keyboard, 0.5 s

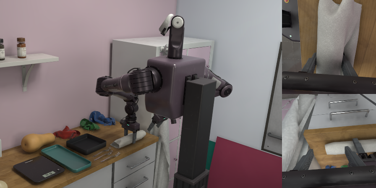R 123 724 1795, -38 87 32, -64 0 -77, 80. L -21 809 1777, 0 100 0, -77 0 64, 56. Base. Camera 1708, 2 27 96, 100 -6 0

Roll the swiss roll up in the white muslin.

L> a1 r5 x3
